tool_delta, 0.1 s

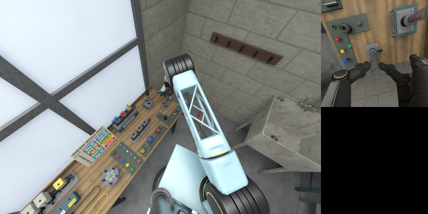R 60 1014 714, -4 100 5, -62 -7 79, 20, tips 0 -22 174, 30 102 173, 0 21 177, -30 102 173. Base. Head 27 59. Camera 1170, 0 86 51, 100 0 0

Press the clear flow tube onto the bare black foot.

R500500500500500500485t500517493i500500500m500472486r500500500 B500500500 E499500
